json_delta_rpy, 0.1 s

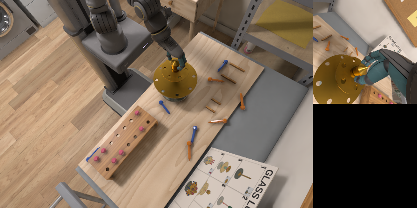R 469 -5 236, -1 0 -100, 99 -11 -1, 39, tips 13 14 105, 20 65 105, 5 65 106. Base. Camera 707 -325 804, -30 24 -92, 76 64 -8

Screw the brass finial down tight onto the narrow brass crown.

{"arm": {"position": {"x": 0.4, "y": -0.2, "z": 0.0}, "rotation": {"roll": 0.2, "pitch": 0.0, "yaw": 11.1}}}
